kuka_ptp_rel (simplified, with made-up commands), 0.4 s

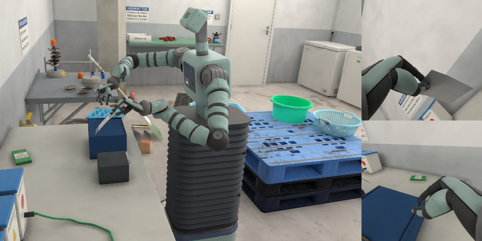R joints 79 46 -70 107 54 -49 121, 538 47 174, -1 72 -69, 100 4 3, 5, tips 13 27 105, 13 52 105, 5 37 63. L joints 15 54 -19 134 -14 -74 87, 517 309 215, 84 28 -47, -49 0 -87, 0, tips 13 -35 103, 15 -43 105, 5 -38 53. Torso joints 233. Base. Camera 622 1556 668, -28 -89 -36, -96 28 6

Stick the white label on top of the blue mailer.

R: PTP_REL {A1 0.14, A2 0.03, A3 0.03, A4 0.08, A5 0.12, A6 -0.14, A7 0.07}
L: PTP_REL {A1 12.10, A2 -15.85, A3 -11.82, A4 -2.94, A5 -2.19, A6 -12.08, A7 -5.97}
L: GRIP(0.3)
